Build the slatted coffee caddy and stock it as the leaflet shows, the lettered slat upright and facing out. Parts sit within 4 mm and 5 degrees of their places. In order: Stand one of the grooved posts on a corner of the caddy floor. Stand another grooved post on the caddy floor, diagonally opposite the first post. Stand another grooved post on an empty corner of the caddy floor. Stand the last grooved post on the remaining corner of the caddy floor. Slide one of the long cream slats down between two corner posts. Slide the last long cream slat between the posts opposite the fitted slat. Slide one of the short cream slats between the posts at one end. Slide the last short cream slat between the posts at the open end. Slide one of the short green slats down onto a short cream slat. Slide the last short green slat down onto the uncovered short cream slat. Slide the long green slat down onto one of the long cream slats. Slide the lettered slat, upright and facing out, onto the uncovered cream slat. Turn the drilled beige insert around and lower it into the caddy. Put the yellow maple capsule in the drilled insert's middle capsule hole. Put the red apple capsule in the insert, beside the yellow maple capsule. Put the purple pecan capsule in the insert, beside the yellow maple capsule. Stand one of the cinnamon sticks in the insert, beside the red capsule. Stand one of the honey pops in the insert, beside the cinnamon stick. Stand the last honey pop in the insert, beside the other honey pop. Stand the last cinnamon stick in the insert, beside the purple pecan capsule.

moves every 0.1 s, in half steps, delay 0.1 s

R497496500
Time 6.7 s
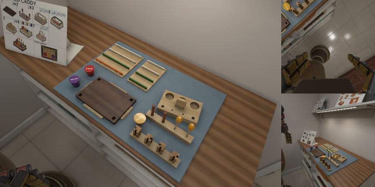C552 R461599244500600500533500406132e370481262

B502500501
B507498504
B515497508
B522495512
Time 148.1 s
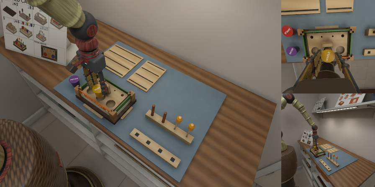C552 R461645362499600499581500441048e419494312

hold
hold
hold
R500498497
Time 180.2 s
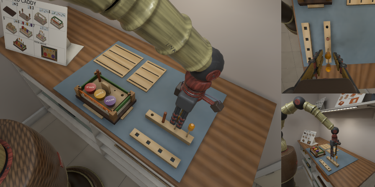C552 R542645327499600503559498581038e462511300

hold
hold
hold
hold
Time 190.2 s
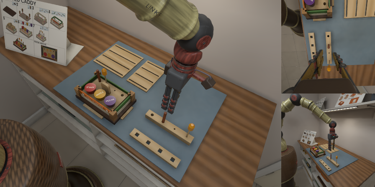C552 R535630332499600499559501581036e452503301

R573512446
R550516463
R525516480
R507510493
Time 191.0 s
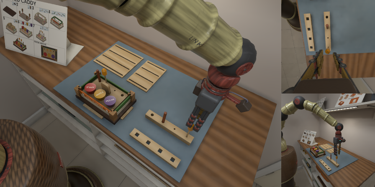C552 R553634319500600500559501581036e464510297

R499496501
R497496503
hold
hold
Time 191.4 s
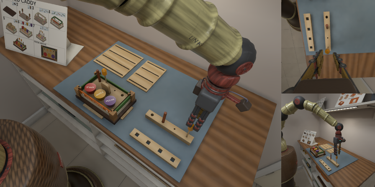C552 R553634320500600500559501581036e464511297

hold
R493506498502500496500
R490518498503500495500
R490534498502500496500
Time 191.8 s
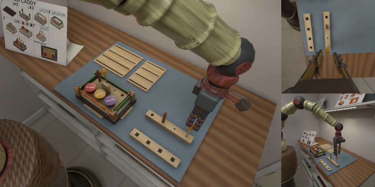C552 R552634320501600500559500581036e464510297

R496544498
R497542500
R500526500501500499476
R497510500
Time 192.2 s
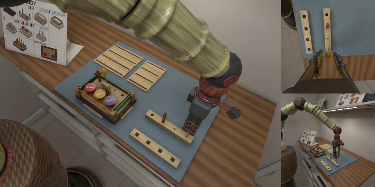C552 R551643319502600501559498581036e466513297

hold
hold
hold
hold
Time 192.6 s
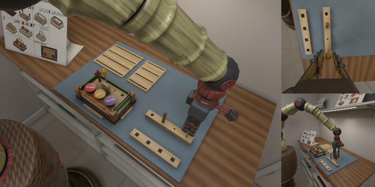C552 R551645319503600501559497581028e466514297

hold
hold
hold
hold
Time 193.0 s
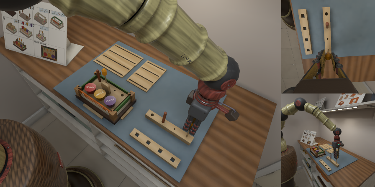C552 R551645319503600501559497581020e466514297

R497496500
R497490500
R497478500
R497452500
R496430501
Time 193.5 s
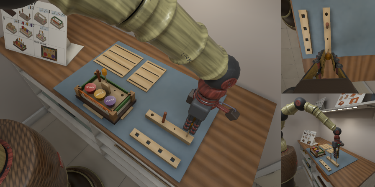C552 R551643320503600501559497581020e465513297

R484414509
R466410519
R444410536499500501500
R423420552
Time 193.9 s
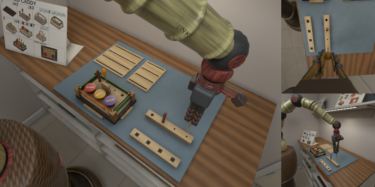C552 R548627322504600501559497581020e457504296

R405444565
R397468570
R392486572500500506500
R392494572
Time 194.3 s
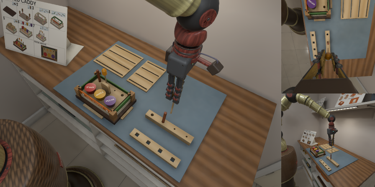C552 R530615335504600500559497581020e441494299

R394500570
R394502570
R394504570
R394512570501500504500
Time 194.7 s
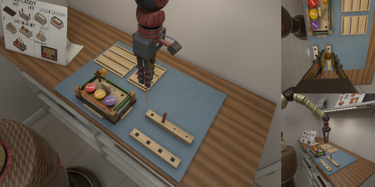C552 R507614350502600500559499581020e429490302

R395532569
R400550565
R415556554
R435552541
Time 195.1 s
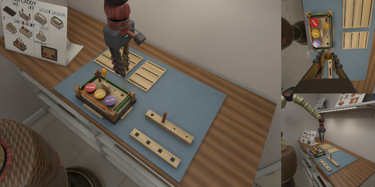C552 R485621366501600499559500581020e422490307

R459536523503500503500
R480518510
R492508499
hold
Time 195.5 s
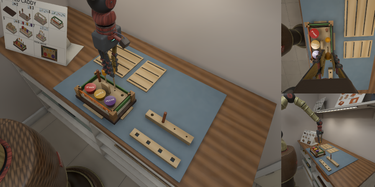C552 R476629373500600500559500581020e421492312

hold
R499498499
hold
hold
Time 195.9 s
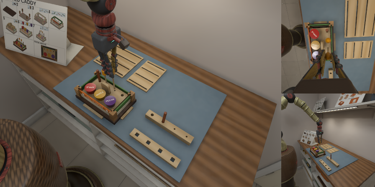C552 R475630372500600500559500581020e421492312

hold
hold
R500496494
hold
R500496494
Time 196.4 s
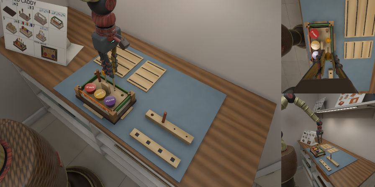C552 R476630372500600500559500581020e421492312

hold
hold
hold
R499504499
R499512499
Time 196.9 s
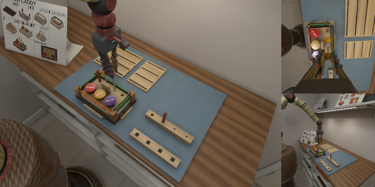C552 R476630372500600500559500581020e422492312

R499512499
R500508497
R499506496
R499508496
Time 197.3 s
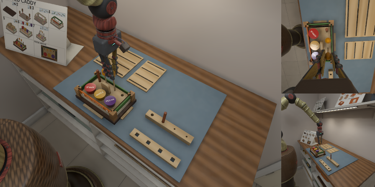C552 R476633372500600500559500581020e423493313

hold
R499500499
hold
hold
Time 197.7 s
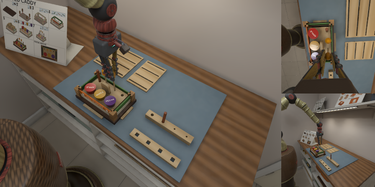C552 R476634372500600500559500581020e423494314

R499504499497500500500
R500512500496500498500
R499516501496500498500
R499516501496500498500
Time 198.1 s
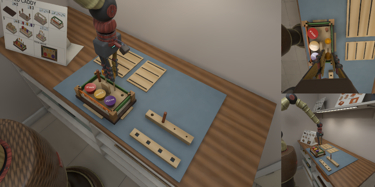C552 R476636373500600498559501581020e424495316

R497510500
R499504499
hold
hold
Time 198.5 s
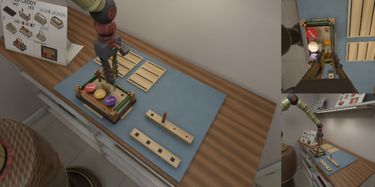C552 R475639373501600496559502581020e425496318

R500498497500500500516
hold
hold
hold
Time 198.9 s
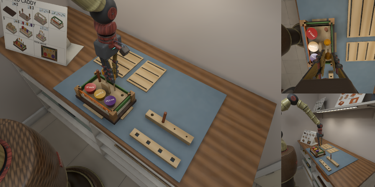C552 R475639373501600496559503581020e425497318

hold
hold
hold
hold
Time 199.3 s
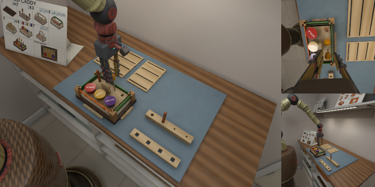C552 R475639373501600496559502581036e425497318

R499494496
R499488496
R497476497
R499460499
R500448497
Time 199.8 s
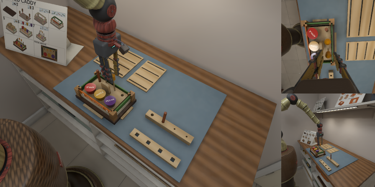C552 R475636373501600496559502581036e424496317

R500460497
R503478495
R513492488
R530496479501500501497
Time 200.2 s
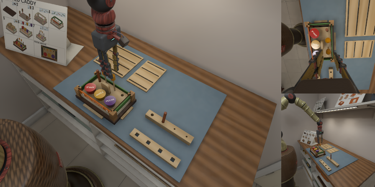C552 R476629373501600497559502581036e422493314

R553498461501500501497
R576496444
R592496432
R601498427501500499495
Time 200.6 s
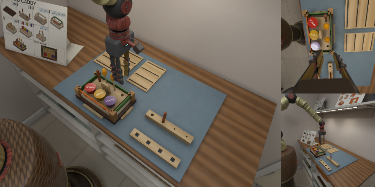C552 R489629364499600497559502581035e427493311

R605498425
R604500424501500499500
R604512427
R598530429500500497497
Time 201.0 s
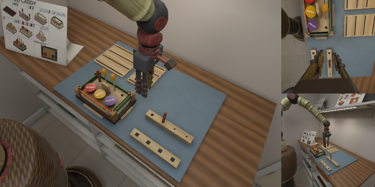C552 R512630348499600499559501581031e438496307

R583544440
R564546454500500497500
R539534471
R516516485
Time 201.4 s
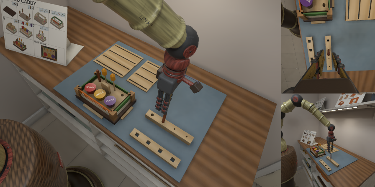C552 R529640337499600500559501581028e451504304

R503504495
hold
hold
hold
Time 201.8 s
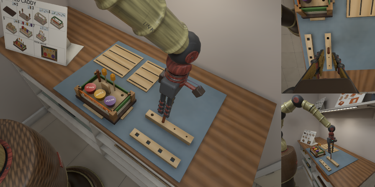C552 R530641336500600500559500581028e453506304

hold
hold
R497496500
hold
hold
